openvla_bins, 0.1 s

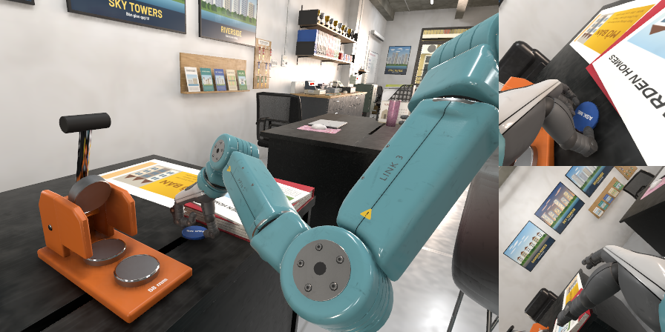R 495 -128 836, -93 -1 -36, -34 -26 90, 96, tips 15 -12 123, 21 106 124, 4 106 125. L -119 146 630, -4 95 30, 88 17 -44, 32, tips 15 -14 109, 16 -79 109, 6 -43 70. Camera 347, 4 -95 -30

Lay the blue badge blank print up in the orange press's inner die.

128 128 128 128 128 128 255 128 128 128 128 128 128 128 128 128 129 122 119 131 128 133 45 128 128 128 128 128 128 128 128 128
